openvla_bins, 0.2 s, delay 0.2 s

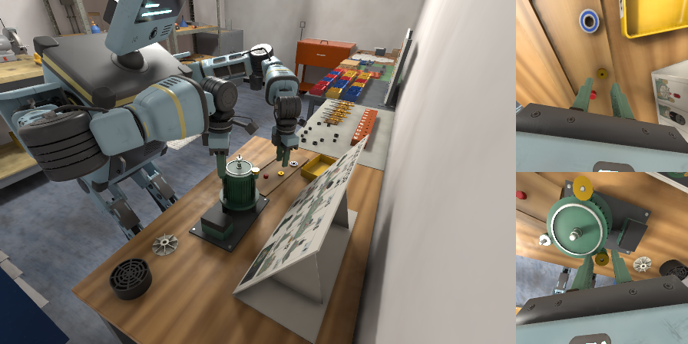R -101 -13 698, -4 81 58, 4 58 -81, 31. L 90 -42 928, -4 82 58, 42 54 -73, 32. Base. Camera 579, 4 -81 -58

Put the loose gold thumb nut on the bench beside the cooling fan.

128 128 128 128 128 128 40 128 128 128 128 128 128 74 128 128 128
